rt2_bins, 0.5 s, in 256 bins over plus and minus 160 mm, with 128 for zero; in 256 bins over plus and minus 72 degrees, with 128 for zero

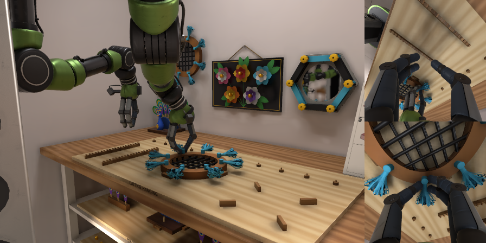R 503 146 792, -3 0 -100, -94 35 3, 7, tips 0 -13 145, 12 12 147, -12 11 146. L 420 324 874, -9 -5 -99, 85 51 -10, 22, tips 0 20 146, 12 -19 147, -12 -19 147. Base. Camera -181 -543 1048, 70 70 -17, 70 -71 -2

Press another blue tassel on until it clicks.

0 128 127 133 128 128 128 208 128 120 128 128 134 128 128 135 128 128 128 128 128 128 128 209 128 128 128 128 128 128 128 128 128 128 128 128
